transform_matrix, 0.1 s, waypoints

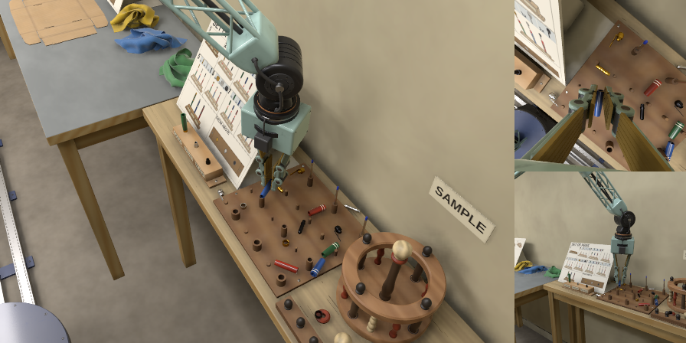R 854 -251 84, 6 14 -99, 52 -85 -9, 13. Camera 453 -894 869, 35 61 -71, 87 -49 0
matrix: 0.854 0.517 0.058 0.854 0.506 -0.851 0.138 -0.251 0.120 -0.088 -0.989 0.084; gripper: 0.013

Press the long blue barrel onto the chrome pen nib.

matrix: 0.816 0.547 0.187 0.837 0.493 -0.827 0.270 -0.223 0.303 -0.128 -0.944 0.107; gripper: 0.000
